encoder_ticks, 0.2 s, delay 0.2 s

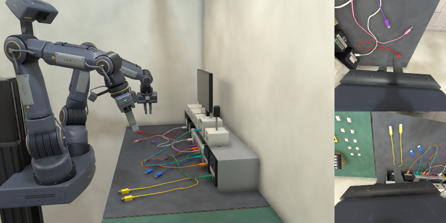R joints -104 16 -122 103 5 64 -34, 397 -308 274, 30 6 -95, -21 98 0, 20. L joints -53 35 -74 99 -9 57 77, 446 340 180, 2 39 -92, -100 6 0, 14. Torso joints 455. Base. Camera 448 -1214 521, 7 97 -22, 100 -8 -4
870,2236,656,3216,2103,2782,1666,20,1444,2449,1210,3172,1944,2700,2929,14,455,0,0,2048

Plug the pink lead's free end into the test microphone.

871,2235,657,3216,2103,2782,1666,20,1436,2482,1156,3156,1979,2775,3043,14,455,0,0,2048
